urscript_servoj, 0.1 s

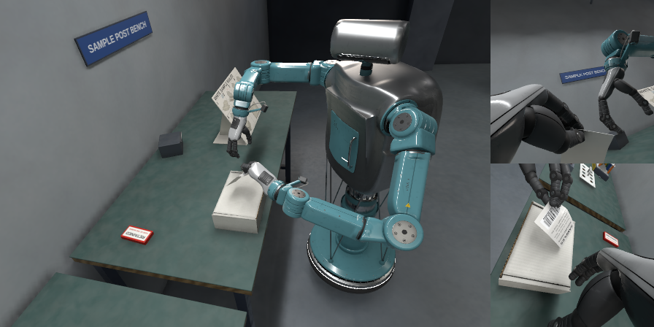R joints 102 34 -85 100 80 -76 33, 521 -101 978, -20 -13 -97, 81 54 -24, 67, tips 15 6 125, 21 88 125, 4 88 125. L joints 43 44 -42 105 129 -20 -51, 537 69 997, 22 -84 -49, -53 32 -79, 0, tips 16 -42 124, 21 -52 125, 4 -54 125. Torso joints 256. Base. Camera 677 800 1604, -14 -78 -61, -96 25 -10
servoj([1.7732, 0.5961, -1.4879, 1.7481, 1.3972, -1.3251, 0.5820]) # right
rq_move(77) # right
set_thumb([0.015, 0.006, 0.125]) # right
set_index([0.021, 0.088, 0.125]) # right
set_middle([0.004, 0.088, 0.125]) # right
servoj([0.7519, 0.7641, -0.7300, 1.8286, 2.2560, -0.3482, -0.8841]) # left
rq_move(255) # left
set_thumb([0.016, -0.042, 0.124]) # left
set_index([0.021, -0.052, 0.125]) # left
set_middle([0.004, -0.054, 0.125]) # left
set_torso([0.256])
set_base([0.000, 0.000, 0.0000])

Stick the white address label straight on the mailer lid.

servoj([1.7715, 0.5980, -1.4858, 1.7379, 1.4022, -1.3227, 0.5605]) # right
rq_move(76) # right
servoj([0.7657, 0.7409, -0.7422, 1.8153, 2.2484, -0.3681, -0.8806]) # left
set_thumb([0.019, -0.050, 0.121]) # left
set_index([0.021, -0.046, 0.122]) # left
set_middle([0.005, -0.053, 0.124]) # left
set_base([0.000, 0.000, -0.0002])
